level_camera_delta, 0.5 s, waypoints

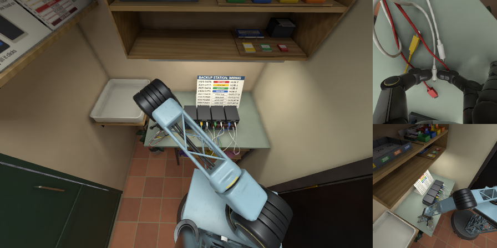R -196 996 585, -2 100 3, -50 -4 87, 8, tips 0 -18 158, 30 125 157, 0 14 160, -30 125 157. Base. Camera 1000, 0 83 55, 100 0 0

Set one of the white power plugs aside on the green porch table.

R500500500500500500492t500510495i500492507m500482490r500491507 B500500500
